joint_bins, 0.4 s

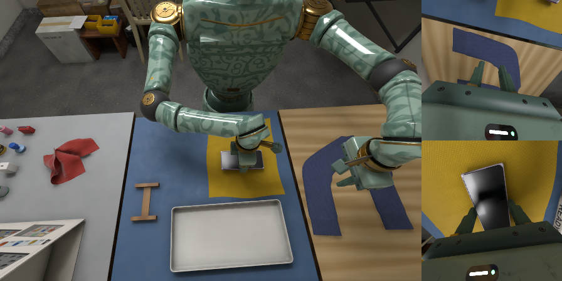R joints 95 9 -78 85 121 -123 26, 535 2 826, -2 0 -100, 100 1 -2, 70. L joints 106 32 -69 72 138 -142 5, 634 240 948, 0 0 -100, -100 -2 0, 32. Torso joints 177. Base. Camera 781 -92 1453, -46 -2 -89, 1 100 -2

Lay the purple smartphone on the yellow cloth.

124 124 128 122 121 130 122 139 128 128 128 128 128 128 128 74 128 128 128 128
